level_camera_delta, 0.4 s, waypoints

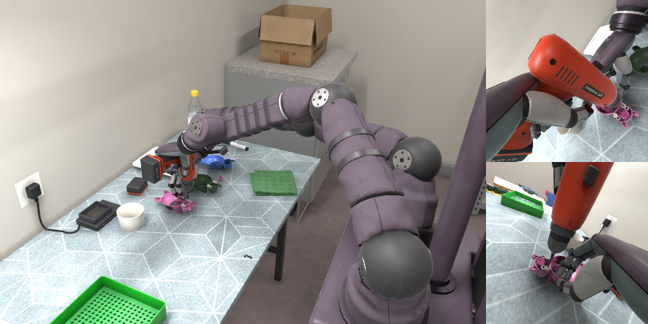R -184 793 1159, -11 91 -39, -74 -34 -58, 0, tips 15 34 139, 24 48 140, 6 49 140, -9 36 58, -23 35 52. L -206 675 1065, -23 97 -8, 73 11 -67, 0, tips 57 -44 128, 18 -23 101, 5 -25 73, -8 -21 68, -19 -20 78. Camera 1505, 1 50 87, 100 -2 0

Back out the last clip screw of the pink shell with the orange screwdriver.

R500506500501500499501t502524491i498490496m499486492r500500500l500500500 L499495502499500500500t515492489i500500500m499496496r499497496l501501493
